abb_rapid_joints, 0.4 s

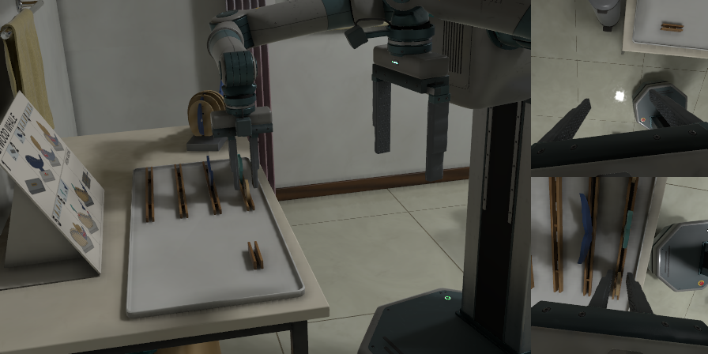R joints 78 33 -89 110 -101 88 1, 550 -126 784, 0 0 -100, -97 24 0, 30. L joints 102 69 -87 122 102 -100 55, 471 379 985, 0 0 -100, 0 -100 0, 128. Torso joints 623. Base. Camera 1045 1214 1353, -35 -86 -36, -92 39 -5
T_ROB_R: MoveAbsJ [78.5,33.3,-89.5,109.8,-101.0,87.6,0.6], vmax, fine, tool0;
T_ROB_R: g_MoveTo 29.9;
T_ROB_L: MoveAbsJ [102.5,69.0,-86.7,122.4,101.8,-100.1,54.5], vmax, fine, tool0;
T_ROB_L: g_MoveTo 128.0;
Set_torso [623.1];
Set_base [0.0,0.0,0.0];

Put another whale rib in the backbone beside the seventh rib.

T_ROB_R: MoveAbsJ [78.4,33.3,-89.5,109.7,-101.0,87.6,0.6], vmax, fine, tool0;
T_ROB_R: g_MoveTo 6.4;
